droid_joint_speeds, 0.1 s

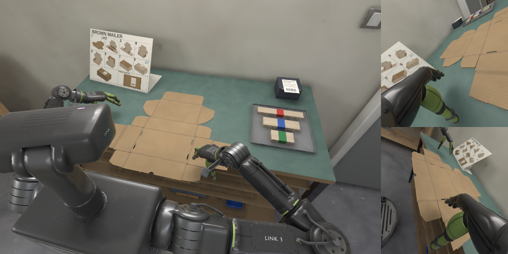R joints 39 82 -34 140 89 -59 7, 326 -205 860, 0 6 -100, 65 76 4, 96, tips 15 -12 123, 21 106 124, 4 106 125, -13 107 122, -28 104 102. L joints 42 52 -17 84 88 -73 -34, 554 333 851, 16 -20 -97, -71 66 -25, 96, tips 15 12 123, 21 -106 124, 4 -106 126, -13 -107 122, -28 -104 102. Torso joints 278. Base. Camera -108 -265 1564, 66 17 -73, 23 -97 -2

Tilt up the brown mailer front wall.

[-0.15, -0.22, -0.09, 0.01, 0.27, 0.14, -0.70, 0.00, 0.000, 0.000, 0.000, 0.000, 0.000, 0.000, 0.000, 0.000, 0.000, 0.000, 0.000, 0.000, 0.000, 0.000, 0.000, 0.30, -0.24, 0.07, -0.88, 0.44, -0.36, -1.16, 0.00, 0.000, 0.000, 0.000, 0.000, 0.000, 0.000, 0.000, 0.000, 0.000, 0.000, 0.000, 0.000, 0.000, 0.000, 0.000, 0.000, 0.000, 0.000, 0.00]
